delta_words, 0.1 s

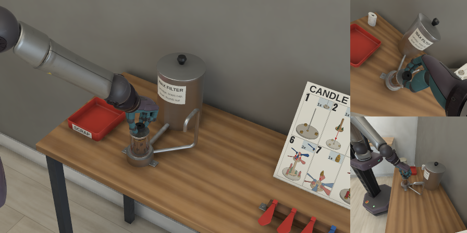R -74 1003 1143, 0 100 -2, 56 1 83, 24, tips 14 27 124, 24 66 126, 6 67 125, -10 43 56, -22 41 51. Base. Camera 1133, 2 64 76, 100 -3 0

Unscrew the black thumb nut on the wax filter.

R right 1 tipaway 1 ccw 35 close 15t502511497i499493498m500494498r500500500l500500500 B500500500
